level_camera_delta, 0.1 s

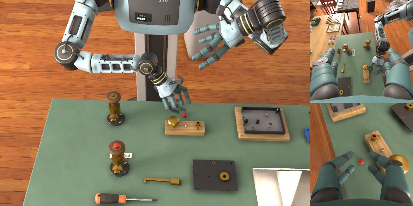R 114 1102 911, 61 74 -29, -42 -1 -91, 32, tips 19 -24 131, 19 24 131, -19 24 131, -19 -24 131. L 139 735 832, -81 59 1, 9 11 99, 112, tips 19 66 131, 19 -66 131, -19 -66 131, -19 66 131. Base. Camera 1159, 1 77 64, 100 -1 0

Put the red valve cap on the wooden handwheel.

R502502499500500500499t500501499i500498500m500498500r500502499 L500500500500500500500 B500500500
